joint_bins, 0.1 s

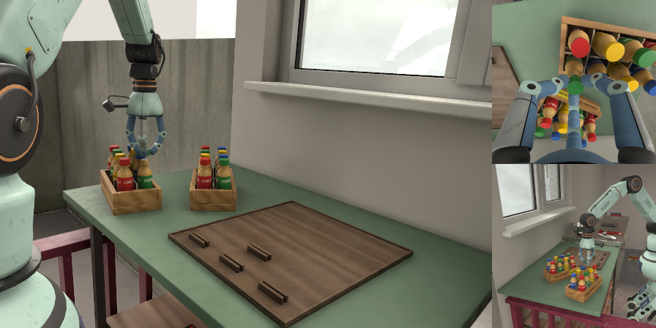R joints -40 31 91 -6 52 -7, 404 344 157, 0 0 -100, 64 77 0, 19, tips 0 -16 146, 17 10 146, -15 9 146. Torso joints 272. Base. Camera -105 -475 382, 71 65 -26, 68 -73 6

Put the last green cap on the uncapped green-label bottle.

128 129 128 128 127 128 8 128 128 128 128 128 128 128 128 128 128 128 128 128
